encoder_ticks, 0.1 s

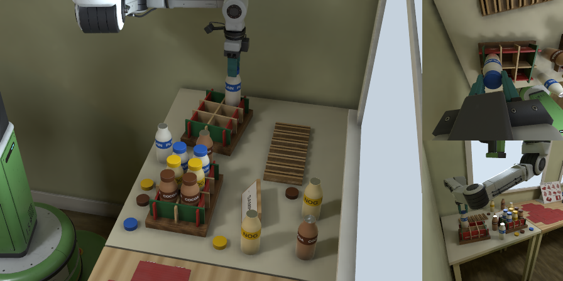R joints -92 70 90 99 -70 -92 6, 682 281 1014, 0 0 -100, -21 -98 0, 39. Torso joints 563. Base. Camera 627 -1355 2029, -1 78 -63, 100 1 0
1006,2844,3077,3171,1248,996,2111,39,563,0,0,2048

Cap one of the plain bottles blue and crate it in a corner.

1004,2817,3099,3154,1279,1019,2121,29,563,0,0,2048
